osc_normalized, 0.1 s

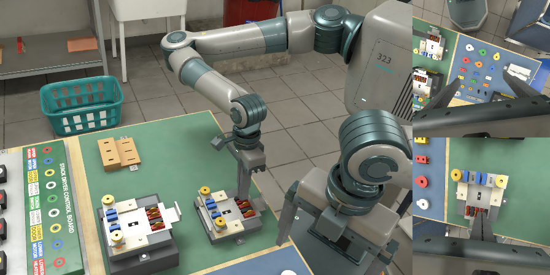R 475 -189 55, 7 15 -99, -44 -88 -16, 1. L 682 92 294, 0 0 -100, 0 100 0, 128. Base. Camera 1069 154 845, -58 -48 -66, -67 74 5

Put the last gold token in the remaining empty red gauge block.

[0.004, 0.009, -0.003, -0.060, 0.031, 0.000, 1.00, 0.000, 0.000, 0.000, 0.000, 0.000, 0.000, -1.00, 0.000, 0.000, 0.000]
